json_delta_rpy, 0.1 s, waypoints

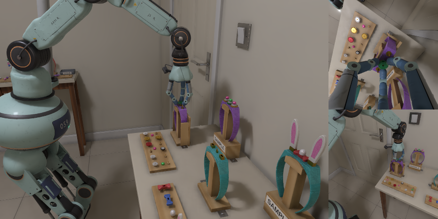R 579 5 179, 1 0 -100, 95 31 1, 22, tips 0 -19 146, 17 8 146, -16 9 147. Base. Camera 596 -917 526, -8 92 -39, 100 9 -1

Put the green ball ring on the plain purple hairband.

{"arm": {"position": {"x": 0.1, "y": 0.0, "z": -5.4}, "rotation": {"roll": 0.2, "pitch": 0.1, "yaw": 0.0}, "grip": 0.05, "thumb": {"thumb_x": 0.0, "thumb_y": 4.9, "thumb_z": -1.9}, "index": {"index_x": -6.3, "index_y": -3.5, "index_z": -2.9}, "middle": {"middle_x": 6.8, "middle_y": -3.4, "middle_z": -2.8}}, "base": {"forward": -0.5, "left": 0.1, "turn_left": 0.0}}
